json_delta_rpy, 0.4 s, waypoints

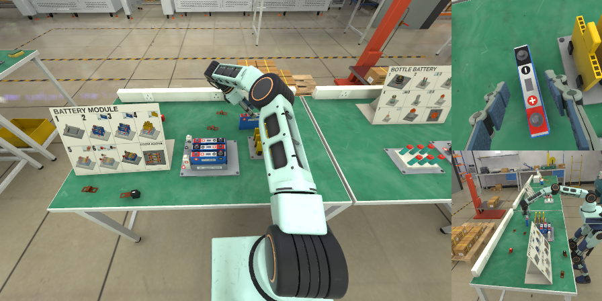R 701 -31 919, 6 -65 -76, -100 -8 0, 57. Base. Camera -5 132 1487, 62 -3 -78, -4 -100 0

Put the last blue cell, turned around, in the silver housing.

{"arm": {"position": {"x": -0.8, "y": -6.8, "z": -15.2}, "rotation": {"roll": 0.1, "pitch": 0.0, "yaw": 0.0}}, "base": {"forward": 0.0, "left": -0.4, "turn_left": 0.0}}
